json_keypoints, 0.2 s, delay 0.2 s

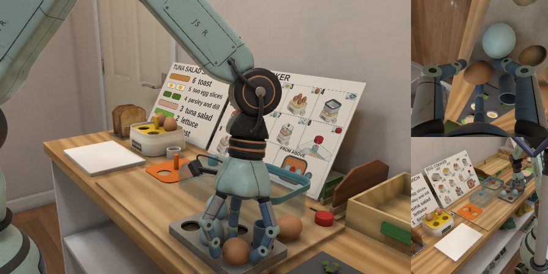R 304 -338 50, -21 -10 -97, 97 -13 -20, 54, tips 0 -35 146, 31 17 146, -31 18 146. Base. Camera -43 -716 395, 58 76 -30, 80 -60 0
{"arm": {"points": [329.8, -326.3, 166.6, 268.3, -333.0, 57.3, 340.4, -343.0, 42.6], "thumb": [0.0, -35.0, 146.3], "index": [30.7, 17.3, 146.0], "middle": [-30.5, 17.7, 146.4]}, "base": [0.0, 0.0, 0.000]}

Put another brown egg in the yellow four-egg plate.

{"arm": {"points": [305.4, -342.9, 171.5, 265.0, -334.6, 52.7, 338.8, -346.8, 50.4], "thumb": [0.0, -36.0, 146.2], "index": [31.2, 17.6, 146.1], "middle": [-30.5, 17.3, 146.3]}}
